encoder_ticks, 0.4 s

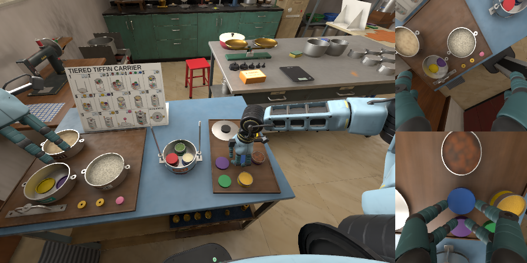R joints 103 63 -125 116 -94 65 60, 411 -260 42, 1 3 -100, -99 14 0, 43, tips 19 -29 131, 19 31 131, -19 14 127, -19 -14 127. L joints 105 63 -82 104 -78 109 -89, 444 290 293, 0 0 -100, -68 -73 0, 112, tips 19 86 119, 19 -87 118, -19 -85 119, -19 86 119. Torso joints 661. Base. Head -15 48. Camera 130 -20 579, 64 -17 -75, -26 -97 0
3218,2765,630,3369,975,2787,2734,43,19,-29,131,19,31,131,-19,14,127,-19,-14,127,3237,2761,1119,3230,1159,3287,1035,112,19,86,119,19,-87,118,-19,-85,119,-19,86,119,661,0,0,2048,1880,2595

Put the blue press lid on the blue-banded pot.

3327,2781,724,3404,1103,2924,2820,29,19,-18,129,19,14,127,-19,13,127,-19,-13,127,3235,2762,1118,3231,1157,3284,1034,112,19,87,118,19,-86,119,-19,-86,118,-19,87,118,663,0,0,2048,1880,2595
